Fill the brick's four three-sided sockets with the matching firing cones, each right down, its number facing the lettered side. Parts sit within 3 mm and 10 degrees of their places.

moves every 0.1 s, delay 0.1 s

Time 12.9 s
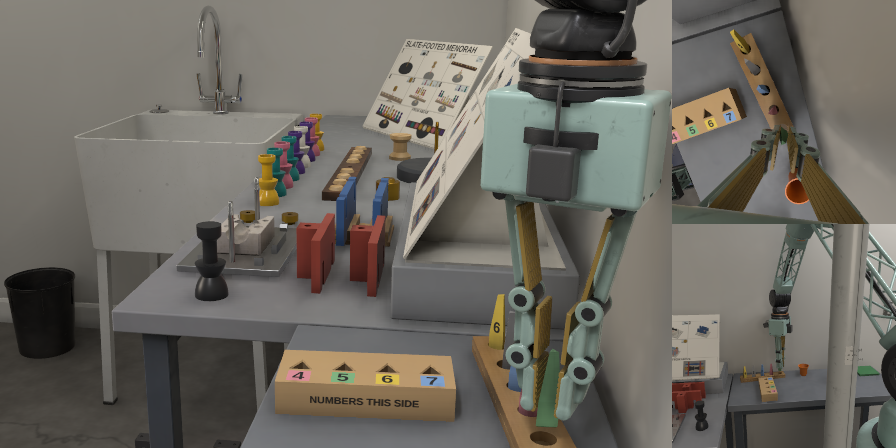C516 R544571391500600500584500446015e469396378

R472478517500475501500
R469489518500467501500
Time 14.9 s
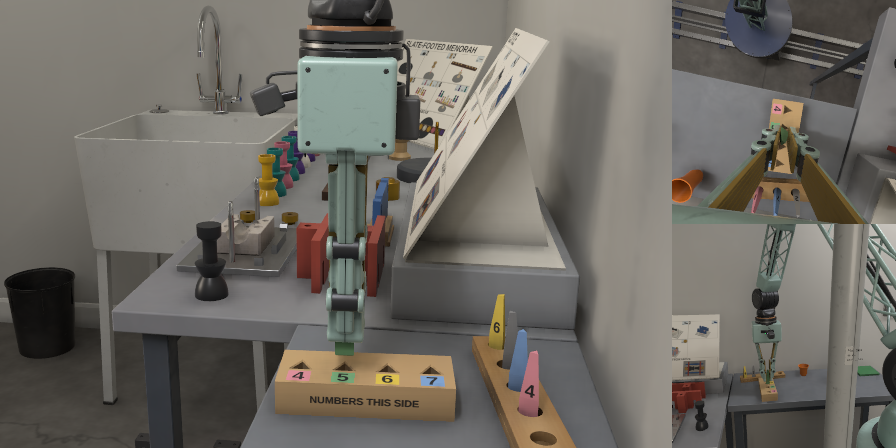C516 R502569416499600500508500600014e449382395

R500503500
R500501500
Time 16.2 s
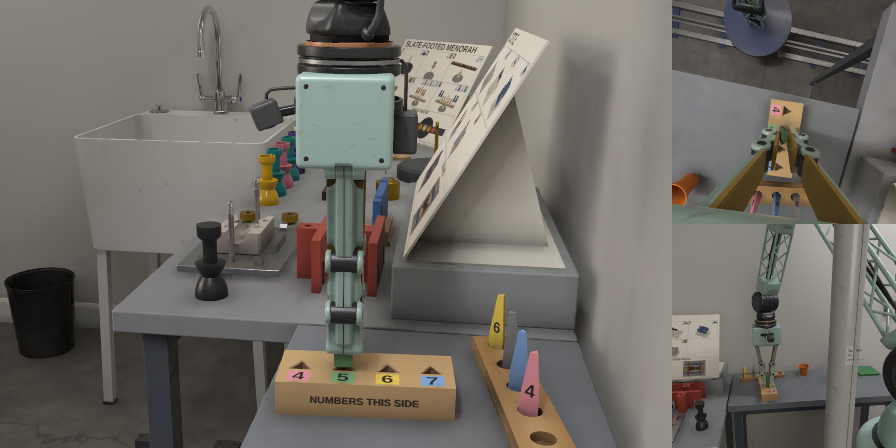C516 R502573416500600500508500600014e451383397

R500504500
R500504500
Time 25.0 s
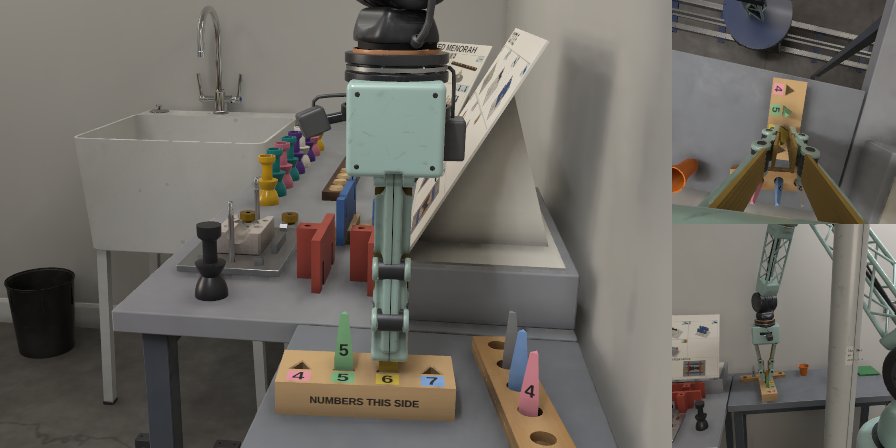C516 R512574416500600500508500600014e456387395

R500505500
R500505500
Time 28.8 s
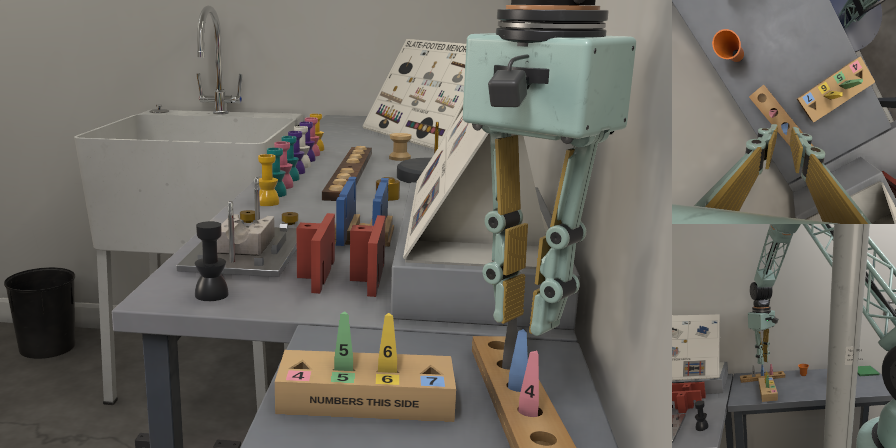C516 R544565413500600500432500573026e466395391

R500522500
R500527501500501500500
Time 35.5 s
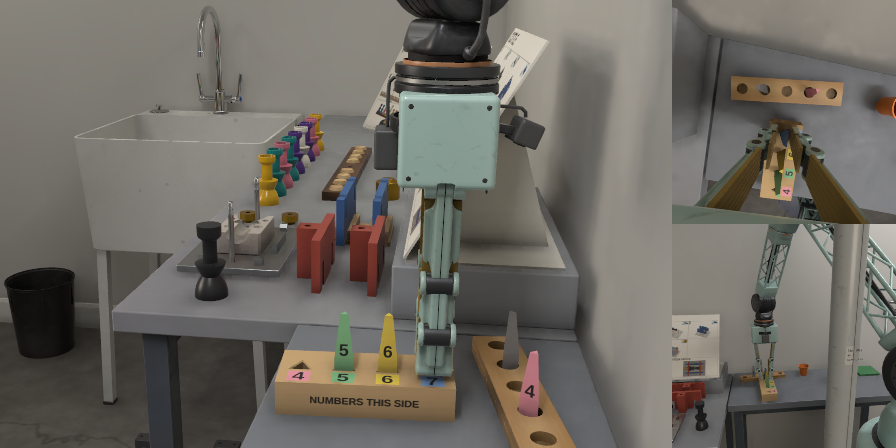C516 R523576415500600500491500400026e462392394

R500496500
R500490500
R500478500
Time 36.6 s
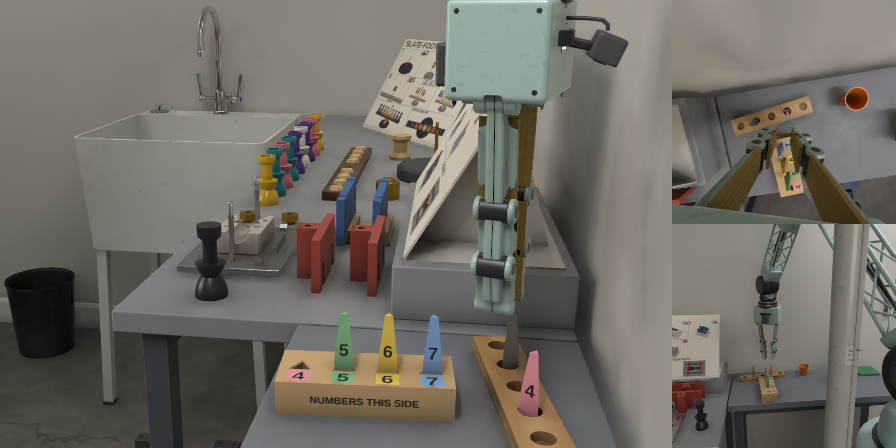C516 R537558407501600500453501412026e458387386

R512516493500507498500
R505513497
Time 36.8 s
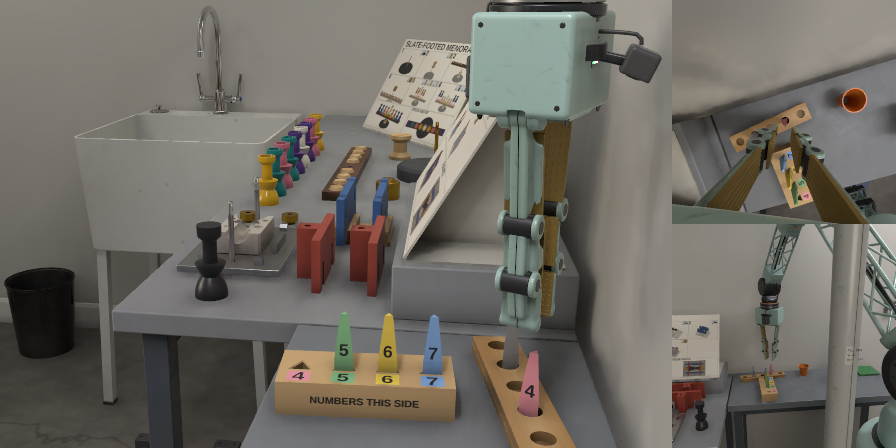C516 R542560404502600500444501417026e462390385

R502509499
R500505500499500499500
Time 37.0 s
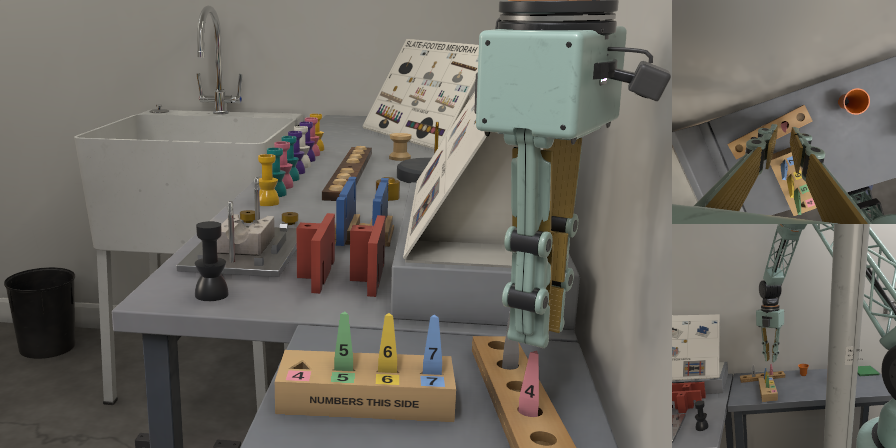C516 R544563403502600500442502419026e464392384

hold
R500502500
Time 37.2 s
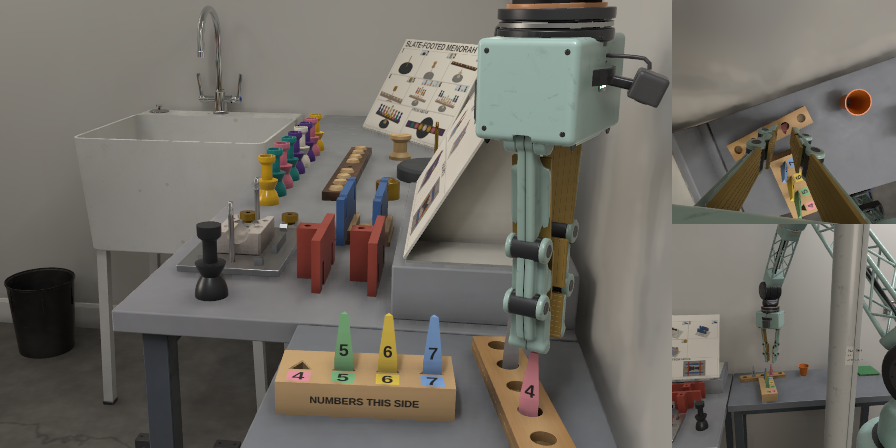C516 R544564403503600500442501419026e464392385

hold
hold
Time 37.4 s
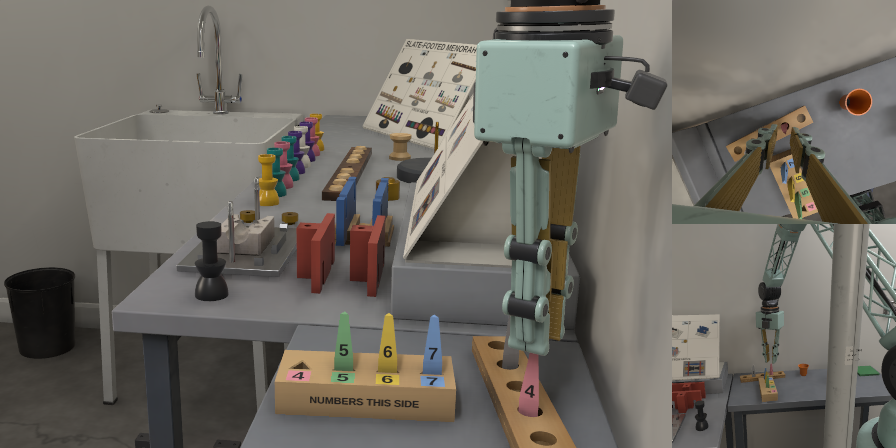C516 R544565403503600499442501419026e465392385

hold
hold
R500505500
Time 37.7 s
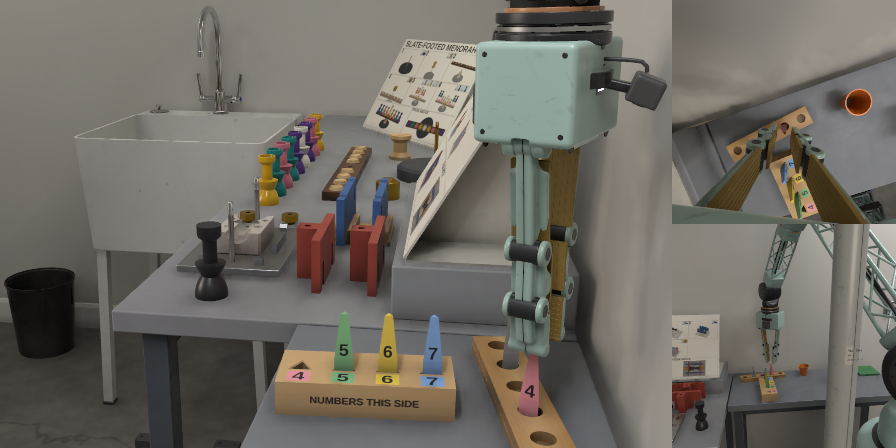C516 R544565403503600499442501419026e465392385

R500511500
R500521500
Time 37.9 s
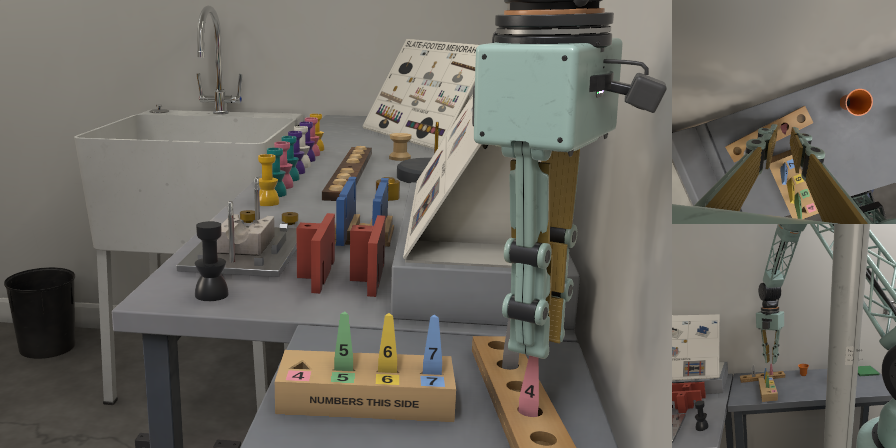C516 R544566403503600499442501419026e465393385

R500527500
R500527500
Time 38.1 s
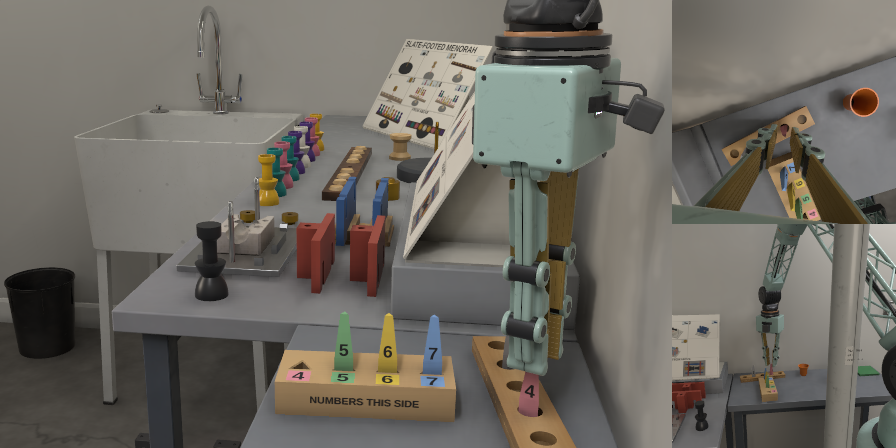C516 R544571403503600499442501419026e467395386

R500522500
R500514500
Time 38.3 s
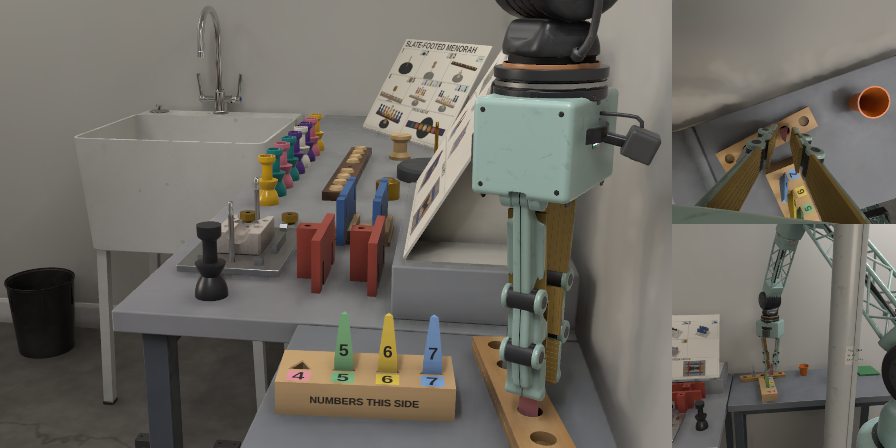C516 R544577403502600499442501419026e470398386

R500509500
hold
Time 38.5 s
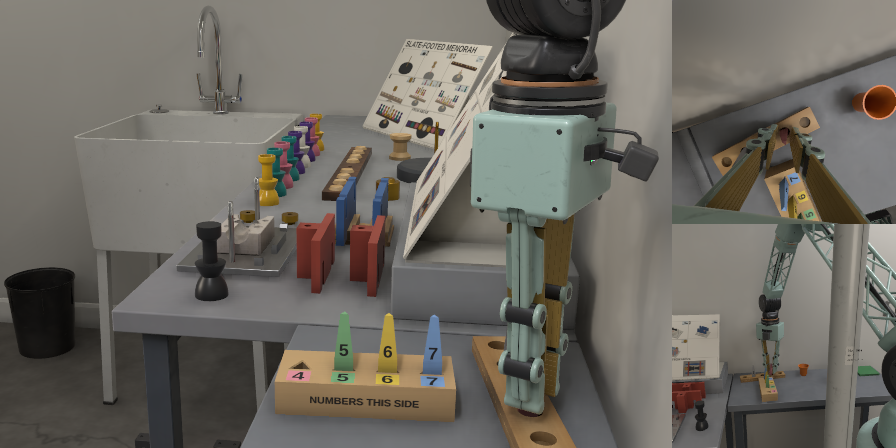C516 R544579403503600499442501419026e472400387

R500501500
hold
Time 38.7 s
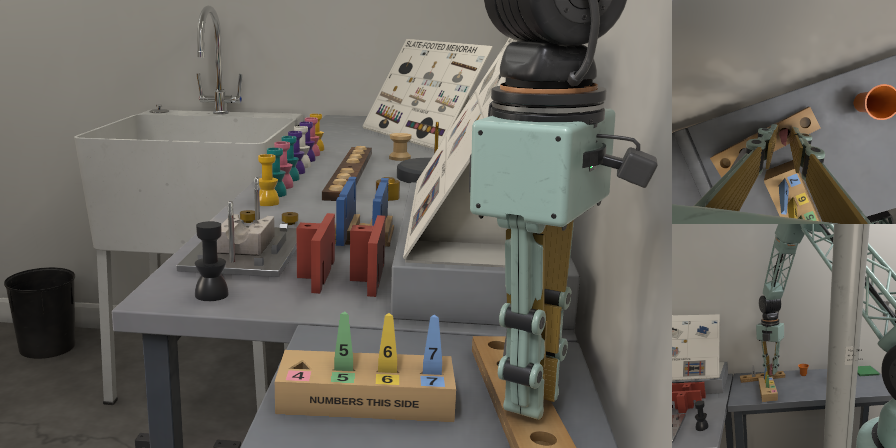C516 R544580403503600499442501419026e472401387

hold
R500500500500500500474
hold
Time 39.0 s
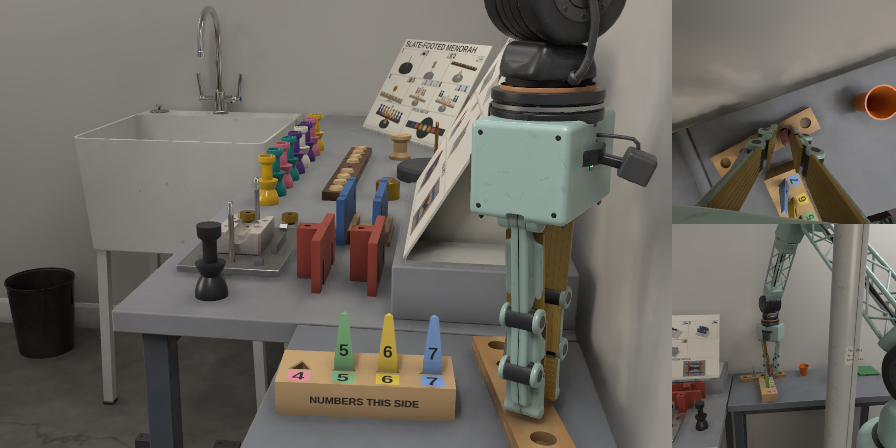C516 R544580403503600499442501419026e472401387

hold
hold
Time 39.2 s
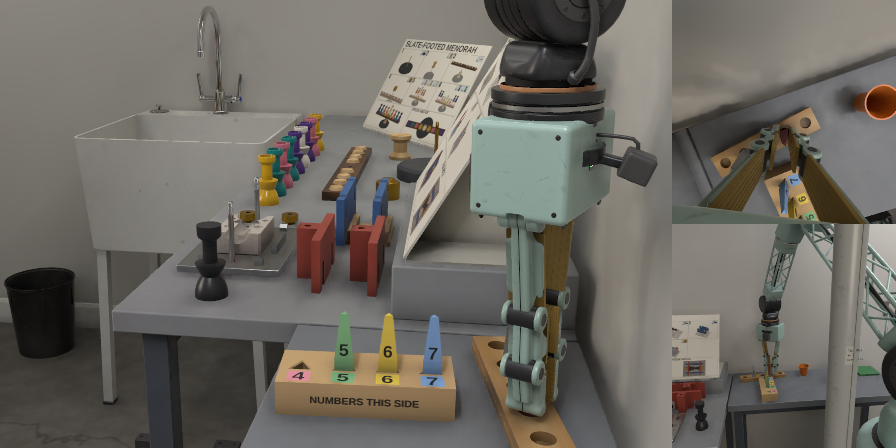C516 R544580403503600499442501419015e472401387

hold
hold
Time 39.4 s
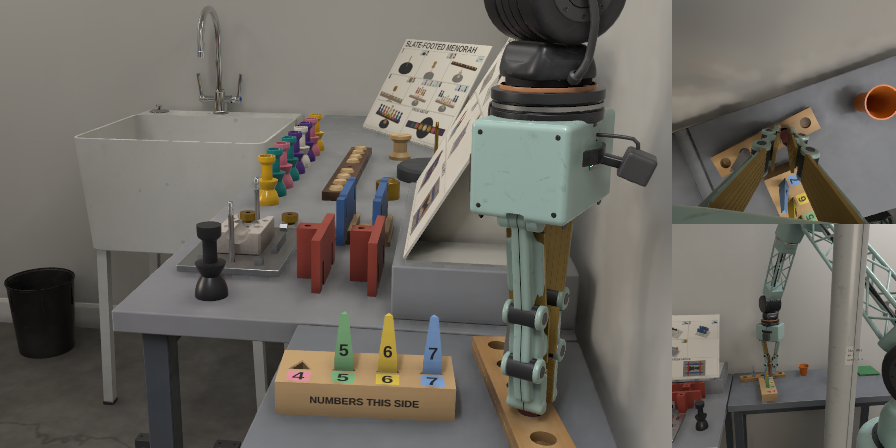C516 R544580403503600499442501419014e472401387

R500499500
R500493500
R500485500
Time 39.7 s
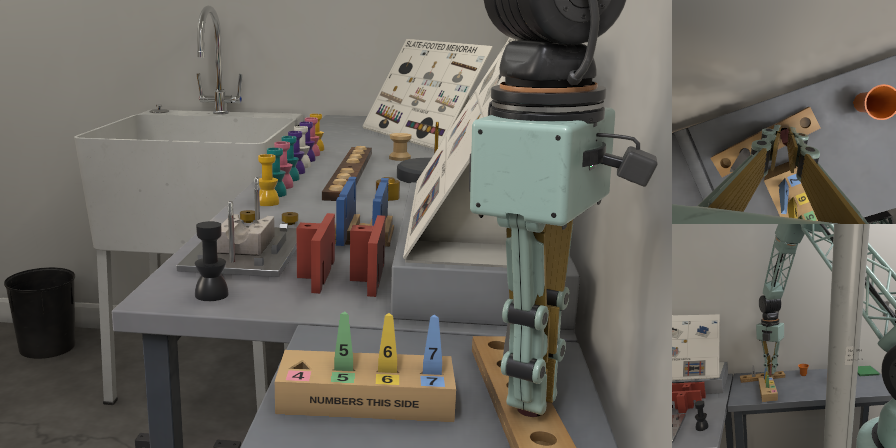C516 R544580403503600499442501419014e472401387

R499470500
R497458501500500501500
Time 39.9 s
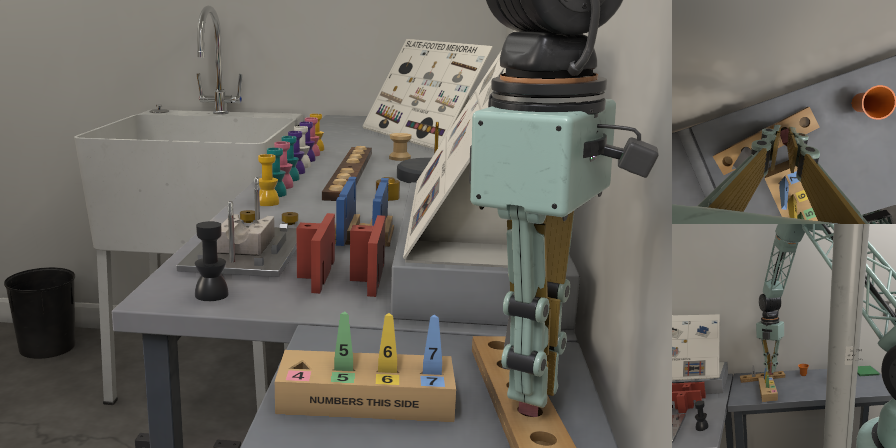C516 R544577403503600499442501419014e471399387

R487448503
R476450506500498501500
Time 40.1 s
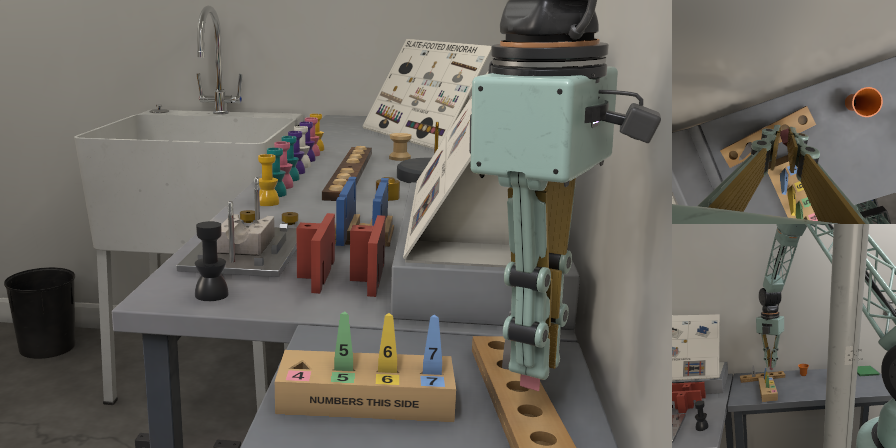C516 R543569403503600500442502419014e466394386

R460465510500493501500
R449483513500489501500
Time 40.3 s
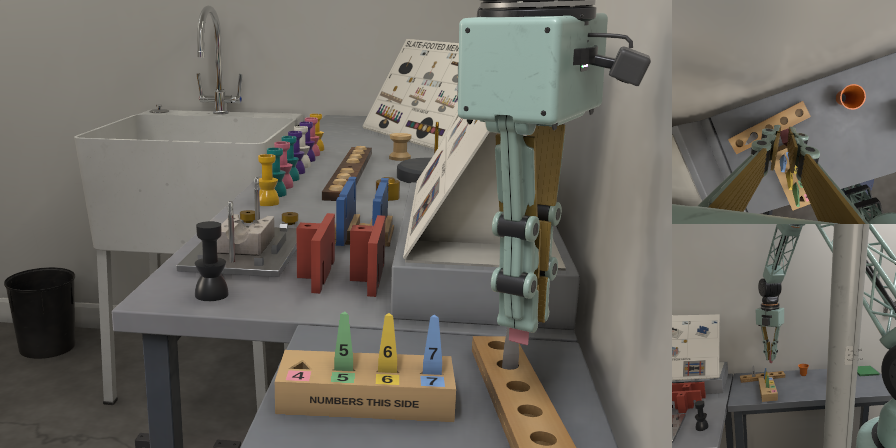C516 R539558404504600500443502418014e458386385

R444497515499485502500
R442499515499483502500
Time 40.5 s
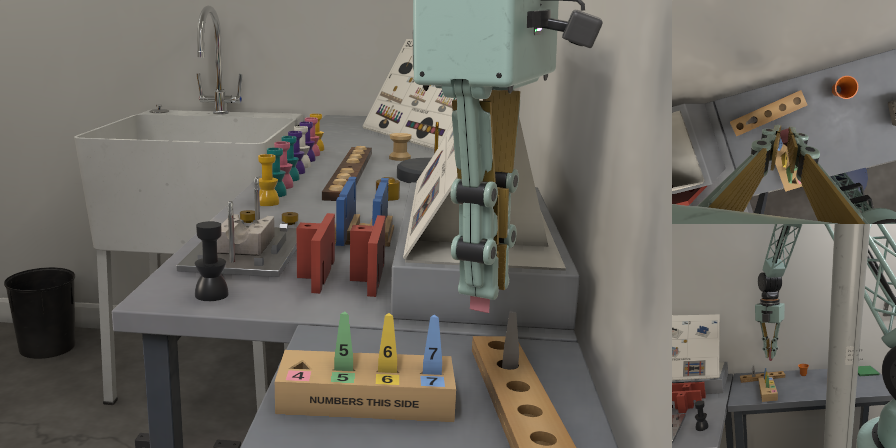C516 R529554407504600500449502414014e450380386

R443501515500483503500
R444502514500483503500
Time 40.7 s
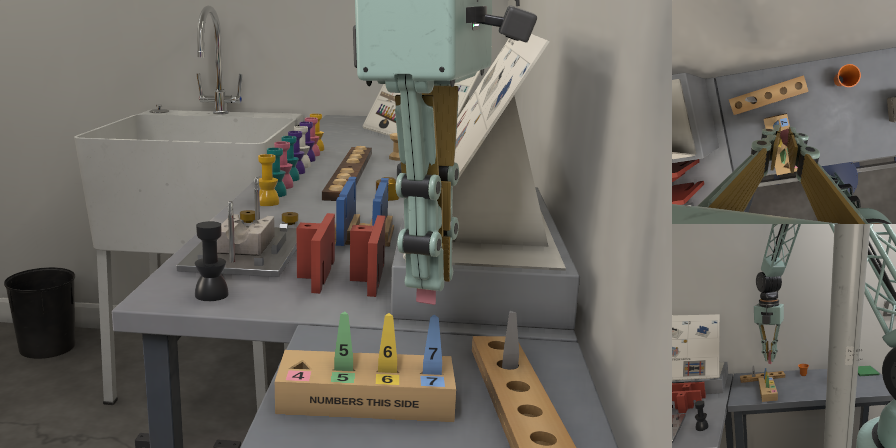C516 R517553410505600500460502409014e444376388

R447509513500483503500
R453518512500484502500
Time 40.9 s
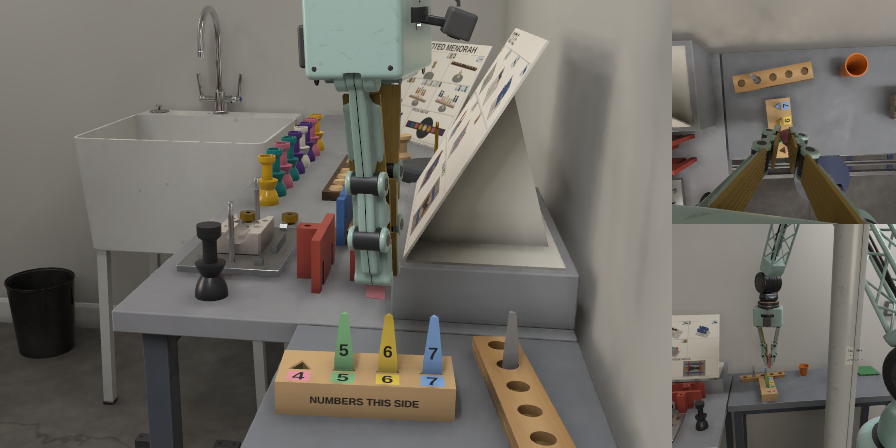C516 R506553413504600500471501404014e438373390

R468528508501488502500
R482532504501491502500
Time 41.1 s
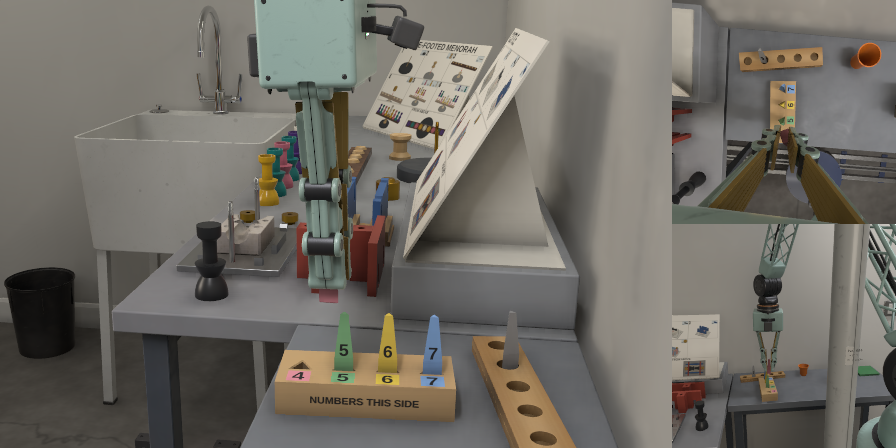C516 R496557416504600500482501402014e435372392

R494529502501494502500
R498522501
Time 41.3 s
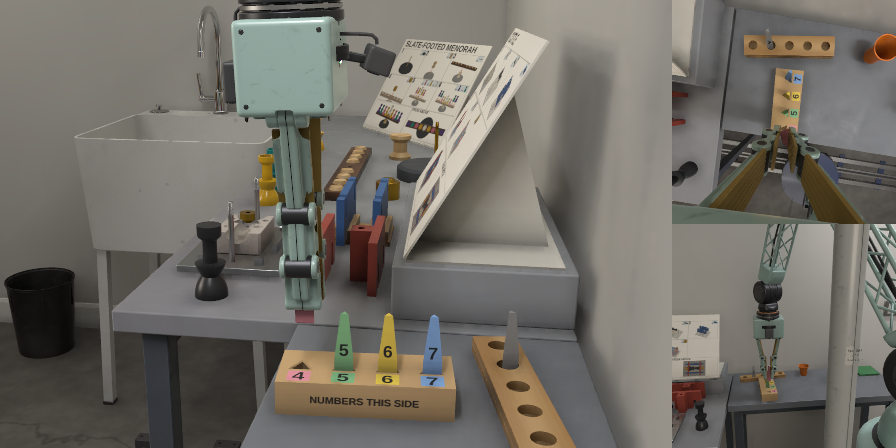C516 R492563417504600500489501401014e438374395

R499513500
R500508500
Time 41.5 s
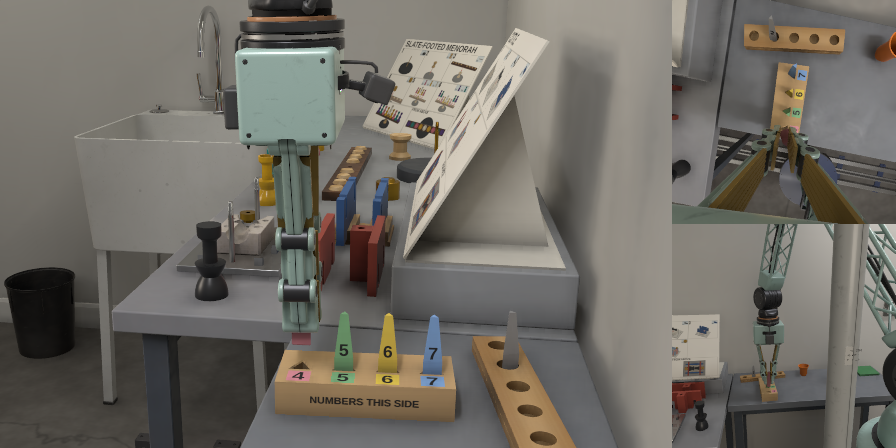C516 R491568417502600501491501400014e442377396

R500504500
R500503500
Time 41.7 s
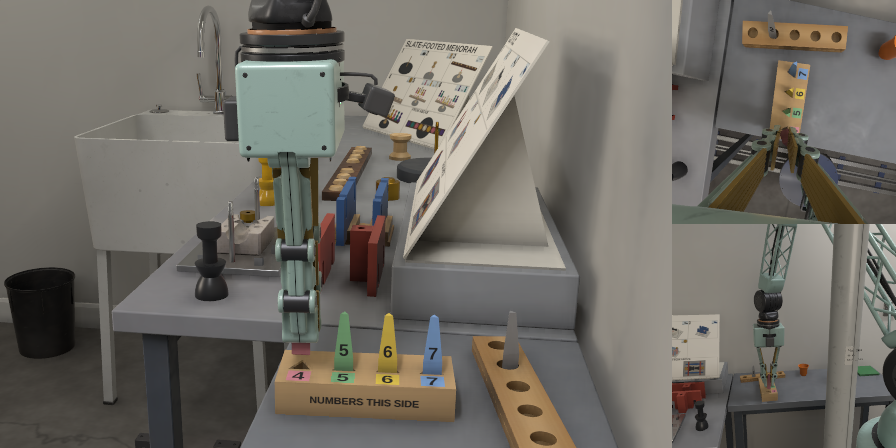C516 R491570417502600501491501400014e443378397

R500503500
hold
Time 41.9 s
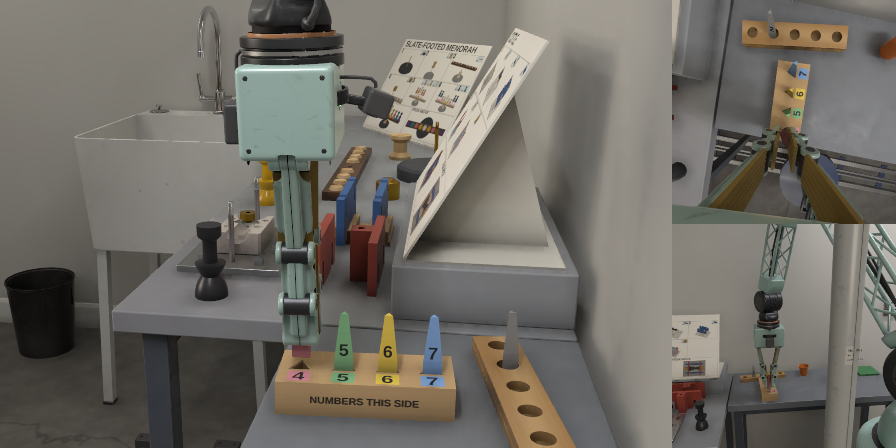C516 R491571417503600501491501400014e444379397

hold
hold
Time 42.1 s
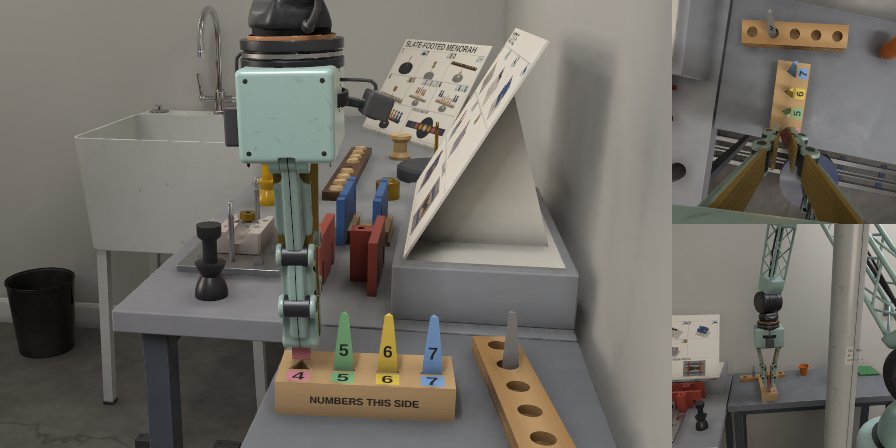C516 R491571417503600501491501400014e444379397

hold
R499502500
R499504500
R500506500
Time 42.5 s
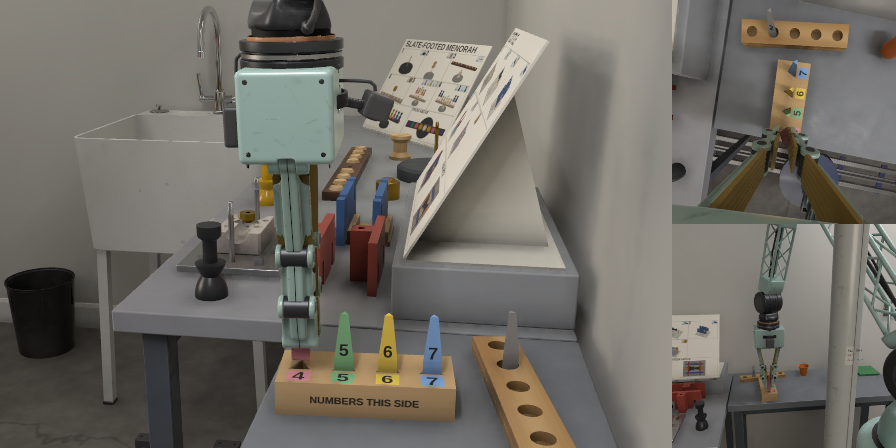C516 R491571417503600501491501400014e444379397

R500505500
R500505500
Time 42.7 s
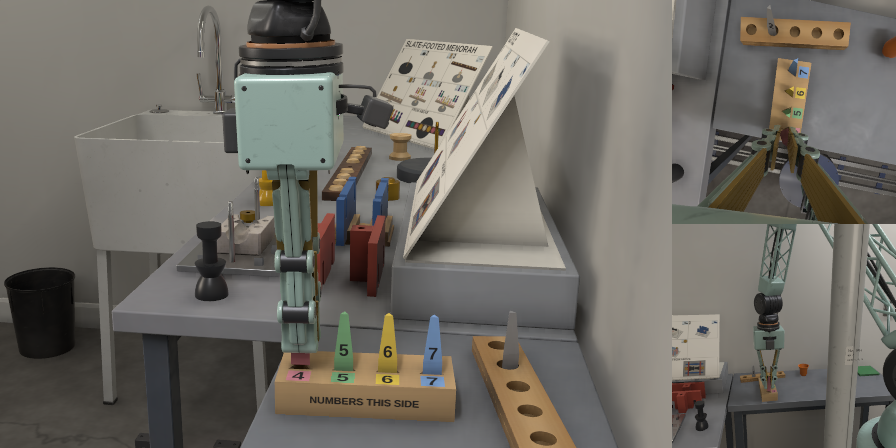C516 R491573417502600501491501400014e445380398

R500504500
R500505500
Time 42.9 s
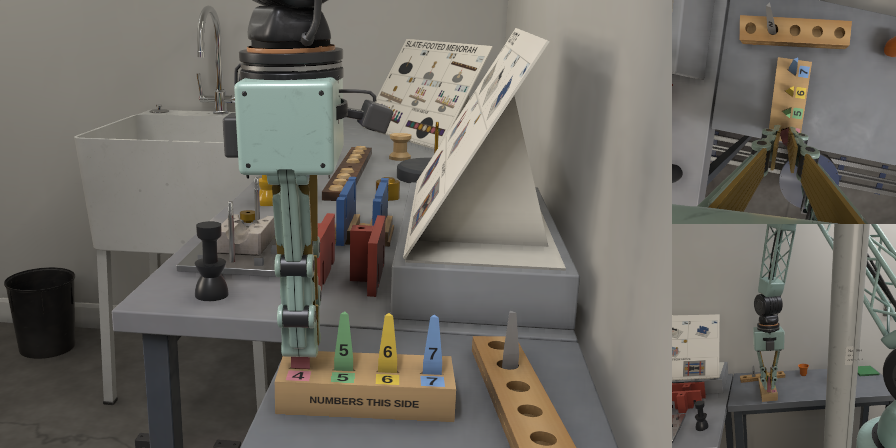C516 R491574417503600501491501400014e446380398

R500505500
R500505500
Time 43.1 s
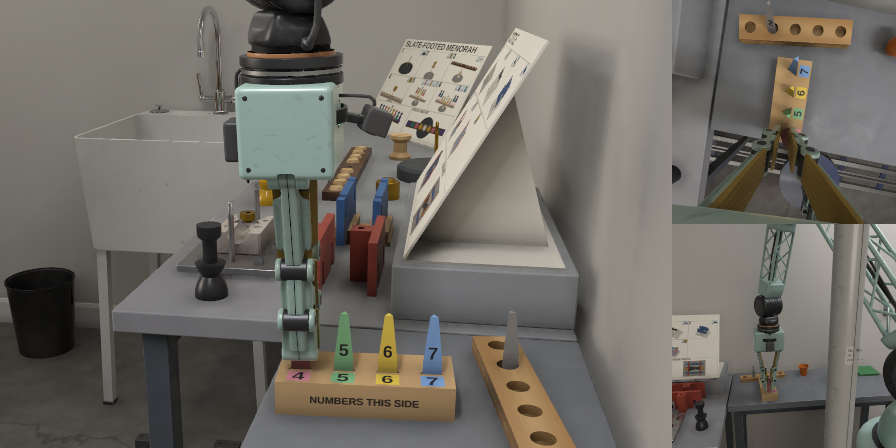C516 R491575417503600501491501400014e447381398

R500505500
hold
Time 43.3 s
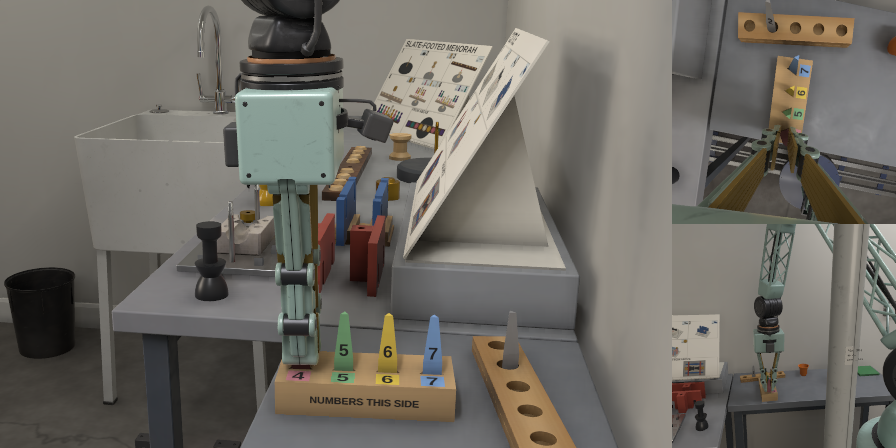C516 R491576417503600501491501400014e447382399

hold
R500500500
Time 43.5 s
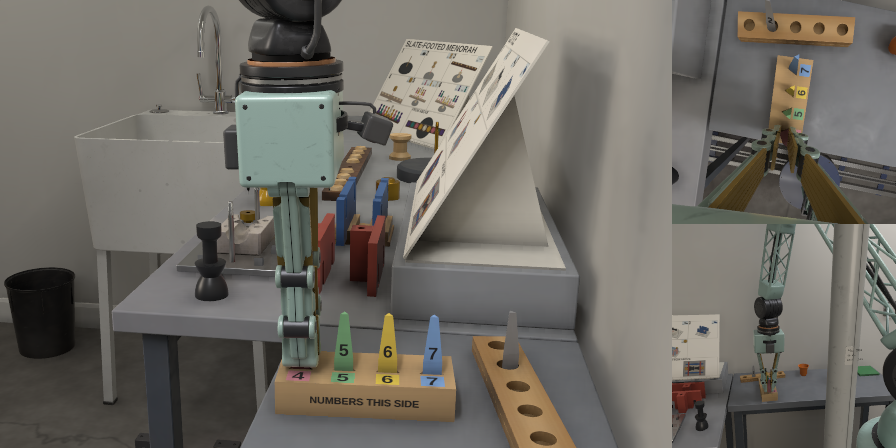C516 R491576417502600501491501400014e448382399

hold
hold
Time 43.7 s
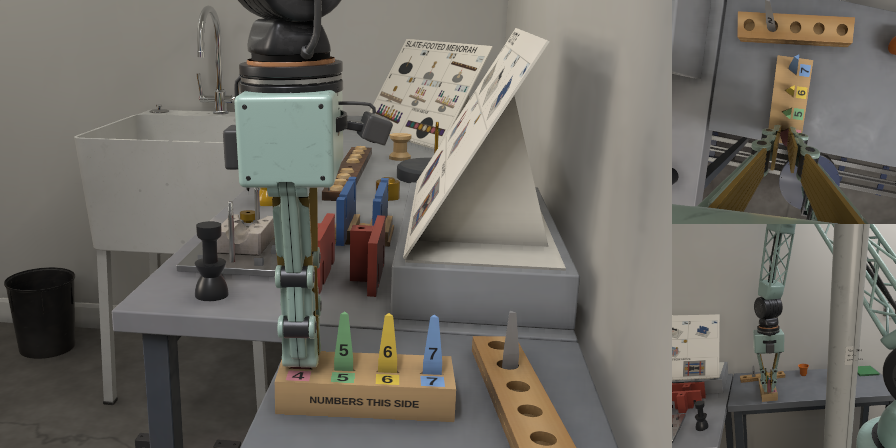C516 R491576417503600501491501400014e448382399

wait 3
R500500500500500500512
hold
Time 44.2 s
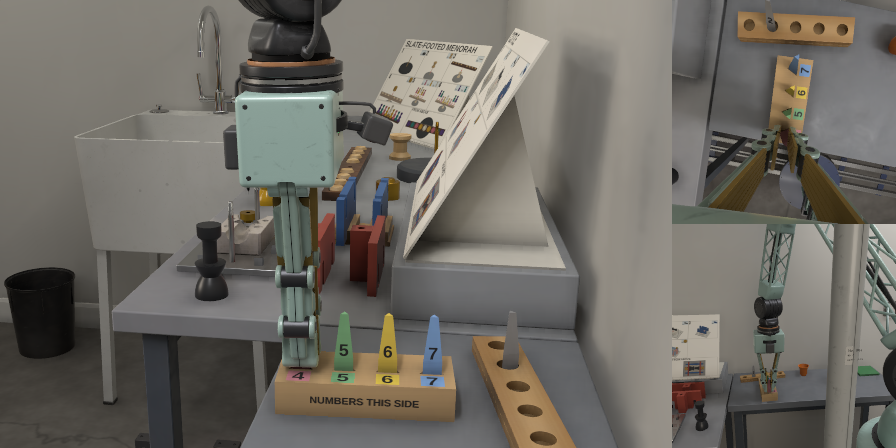C516 R491576417503600501491501400014e448382399

hold
hold
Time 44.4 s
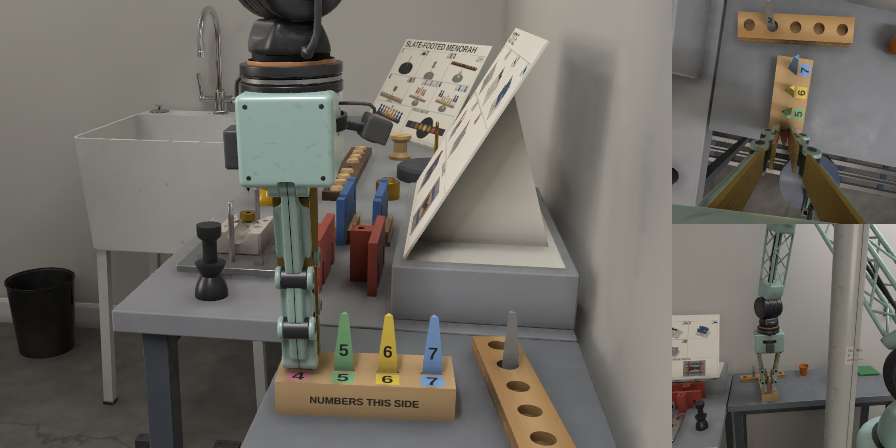C516 R491576417503600501491501400024e448382399

hold
hold
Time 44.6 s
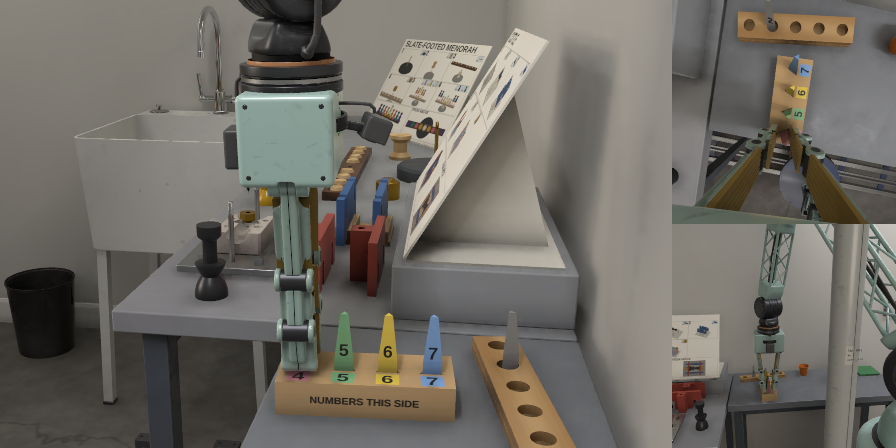C516 R491576417503600501491501400026e448382399

R500498500
R500493500
R500484500
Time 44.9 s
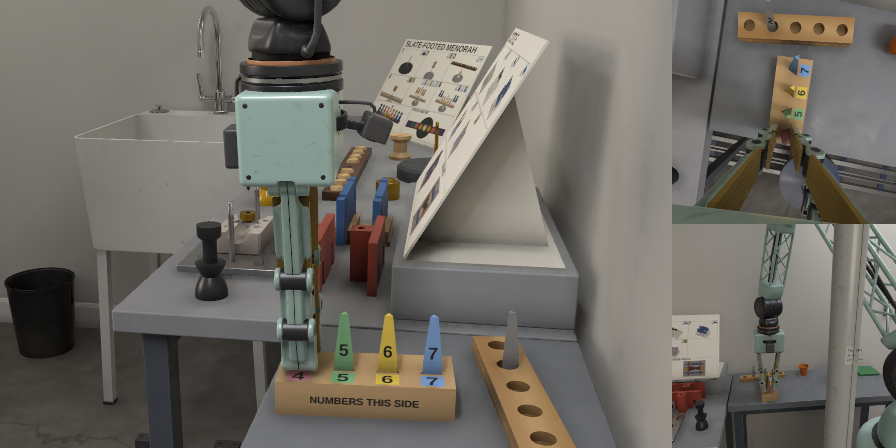C516 R491576417503600501491501400026e448382399

R500471500500500501500
R499460499
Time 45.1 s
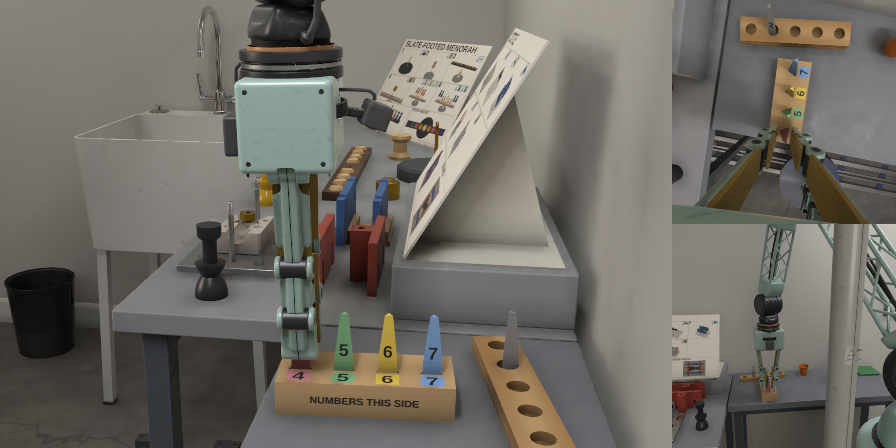C516 R491572417503600501491501400026e446380398

R496452497499500501500
R492451493499500502500
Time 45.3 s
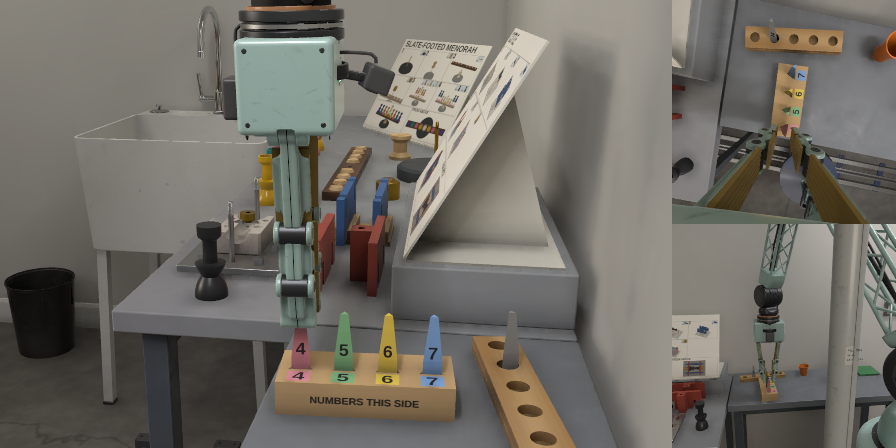C516 R491563417502600501491501400026e440375395

R486458488
R481469484
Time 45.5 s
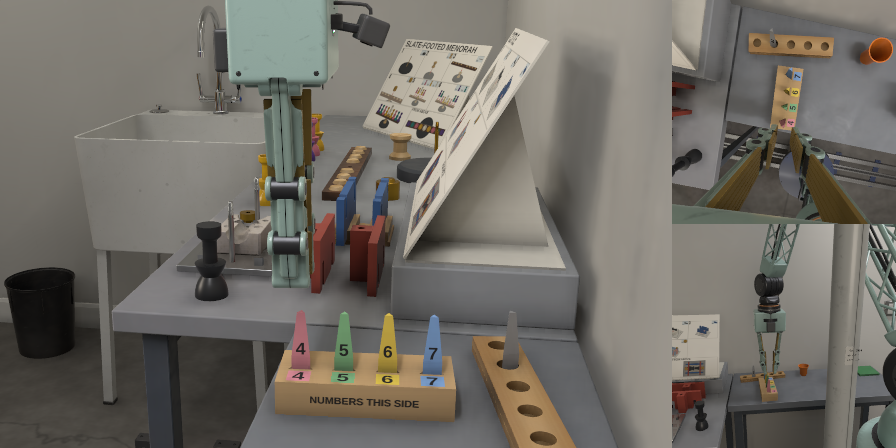C516 R489552415501600501491501400026e431369391

R480480484
R484486487
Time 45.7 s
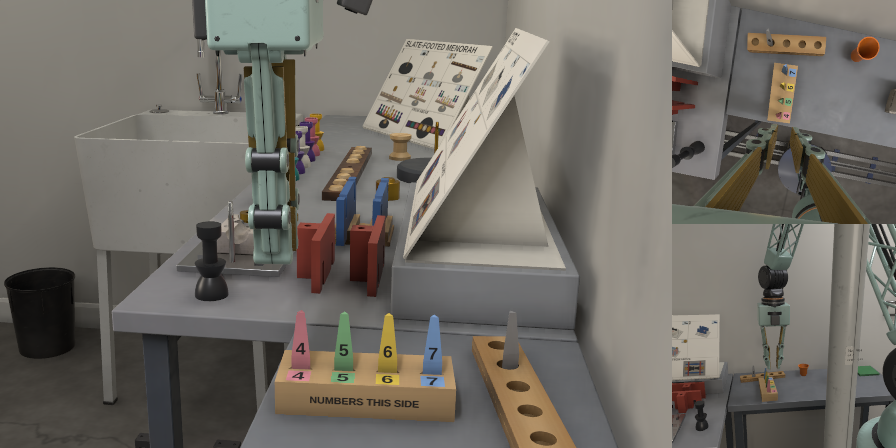C516 R485547412501600501491501400026e424365387

R490492491
R494495495
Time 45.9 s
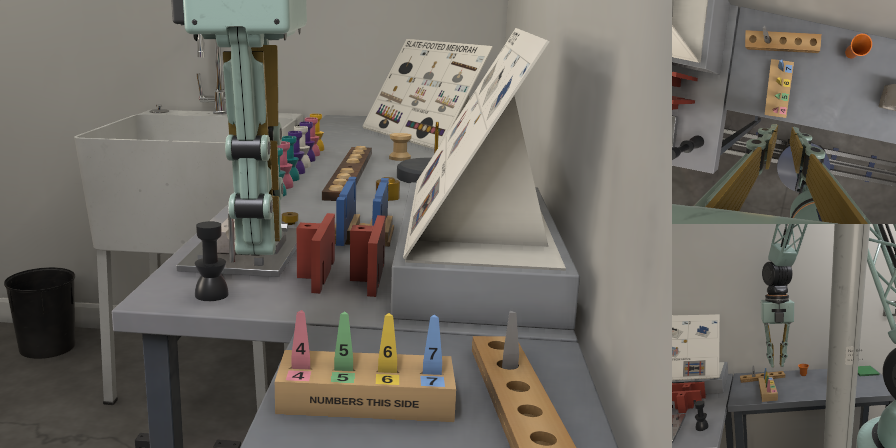C516 R482544410501600501491501400026e420362385

hold
hold
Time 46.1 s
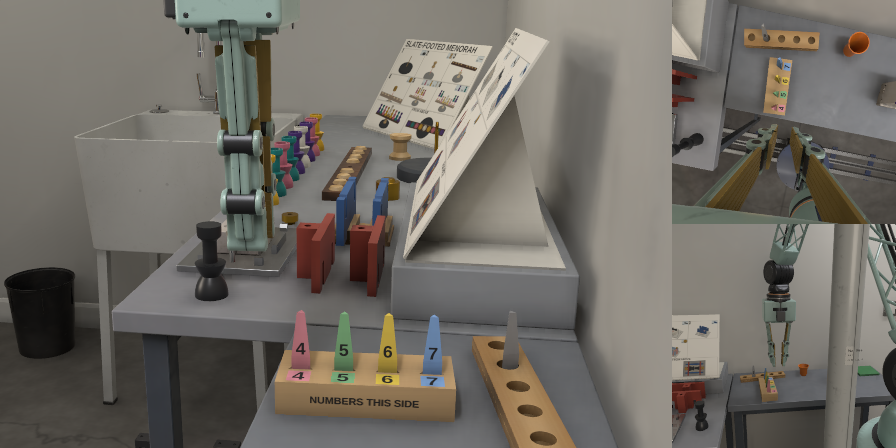C516 R481543409501600501491501400026e418361384

hold
hold
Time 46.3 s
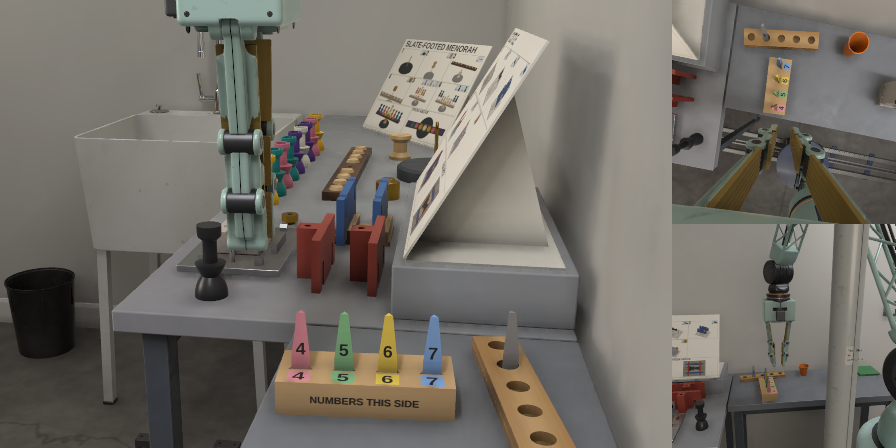C516 R481543409501600501491501400026e418361384

R499500500
hold
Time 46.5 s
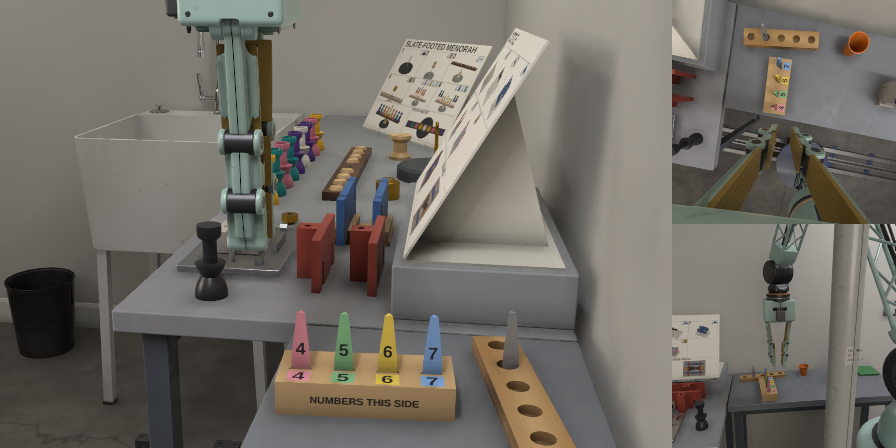C516 R481543409501600500491500400026e418361384

hold
hold
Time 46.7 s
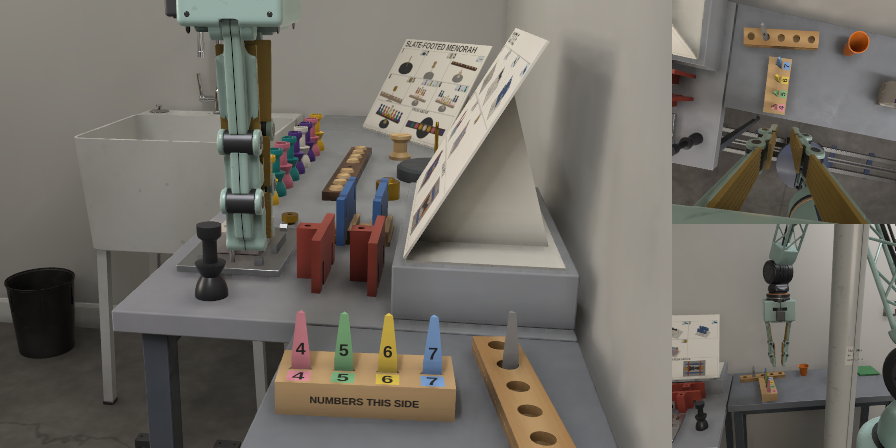C516 R480543409500600500491500400026e418361384

hold
hold
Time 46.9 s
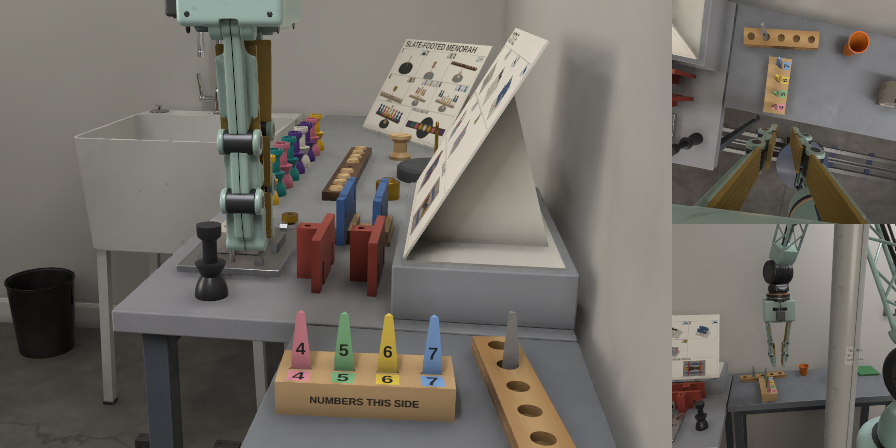C516 R480543409500600500491500400026e418361384

hold
hold
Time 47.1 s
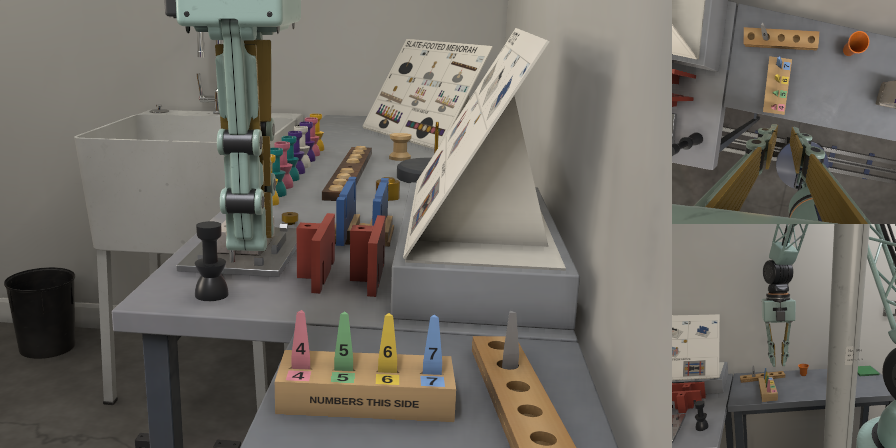C516 R480543409500600500491500400026e418361384

done
